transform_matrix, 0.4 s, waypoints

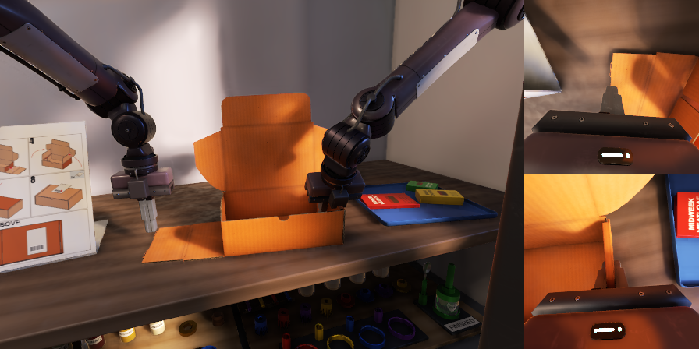R 415 -147 27, 51 -11 -85, -22 -98 -1, 9. L 486 238 42, 0 0 -100, -22 -97 0, 0. Base. Camera -129 178 293, 92 -29 -26, -32 -95 -5
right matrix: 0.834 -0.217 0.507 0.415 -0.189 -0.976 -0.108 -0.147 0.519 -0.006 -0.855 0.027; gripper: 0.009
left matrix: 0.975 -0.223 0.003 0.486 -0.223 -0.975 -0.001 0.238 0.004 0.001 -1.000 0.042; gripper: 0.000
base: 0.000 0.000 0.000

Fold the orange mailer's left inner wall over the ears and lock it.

right matrix: 0.828 -0.214 0.519 0.412 -0.182 -0.977 -0.112 -0.163 0.531 -0.002 -0.847 0.025; gripper: 0.000
left matrix: 0.975 -0.221 0.011 0.487 -0.221 -0.975 -0.002 0.238 0.011 -0.001 -1.000 0.041
